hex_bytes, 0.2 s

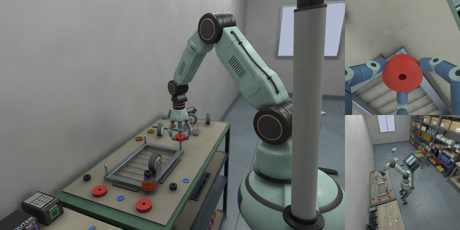R 17 498 1056, 1 100 0, -1 0 -100, 52, tips 0 -34 146, 30 17 146, -30 17 146. Base. Camera 607, -2 34 94, 100 4 0

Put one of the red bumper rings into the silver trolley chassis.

801800849800800800BD980080080080C7FB804808811806800800800
